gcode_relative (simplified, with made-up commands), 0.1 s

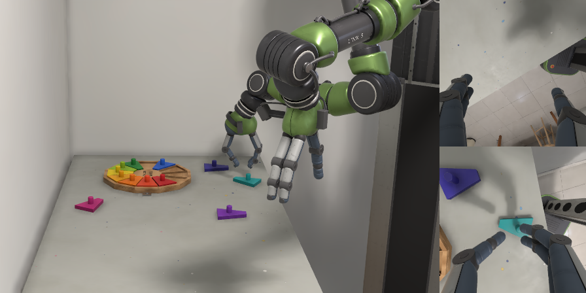R 56 -469 63, -13 3 -99, -46 88 9, 24, tips 0 -21 146, 12 20 146, -12 20 147. L 682 30 276, 0 0 -100, -100 0 0, 126, tips 0 75 145, 12 -74 147, -12 -74 147. Base. Camera 1763 577 680, -80 -53 -28, -56 83 3

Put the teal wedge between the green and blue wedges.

T1 G91 G1 X-0.5 Y0.5 Z-0.8 A0.0 B0.0 C0.0 S23.8
